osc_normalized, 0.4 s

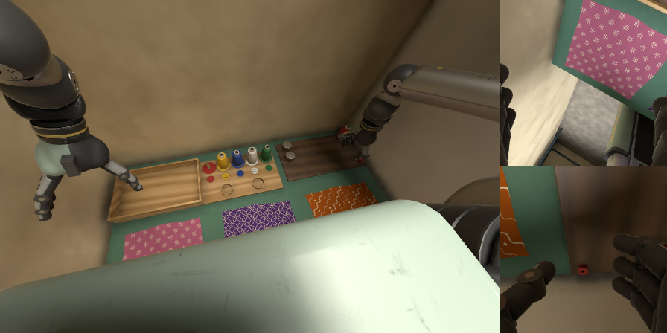R 428 -518 926, 1 -17 -99, 100 2 0, 53, tips 0 -36 145, 23 35 146, 0 35 147, -23 34 146. L 314 287 1148, -31 29 -91, 25 -89 -37, 126, tips 0 76 145, 23 -74 147, 0 -74 147, -23 -74 147. Base. Head -12 60. Camera 117 -15 1493, 49 -10 -87, -21 -98 0

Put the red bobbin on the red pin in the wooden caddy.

[-0.047, -0.381, -0.111, -0.072, -0.013, -0.029, 0.16, 0.000, 0.000, 0.000, 0.000, 0.000, 0.000, 0.000, 0.000, 0.000, 0.000, 0.000, 0.000, 0.000, -0.002, 0.000, 0.000, 0.000, 0.000, -1.00, 0.000, 0.000, 0.000, 0.000, 0.000, 0.000, 0.000, 0.000, 0.000, 0.000, 0.000, 0.000, 0.000, 0.000, 0.000, 0.000, 0.000]
